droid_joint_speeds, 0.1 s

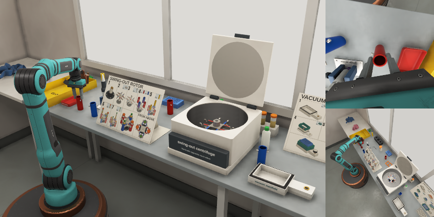R joints -41 -11 116 0 75 11, 419 314 910, 0 0 -100, -50 86 0, 37. Base. Camera -511 -1527 1773, 60 67 -44, 73 -68 -3

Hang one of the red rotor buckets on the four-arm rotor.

[0.00, -0.03, -0.18, 0.00, 0.21, 0.00, 0.75, 0.000, 0.000, 0.00]
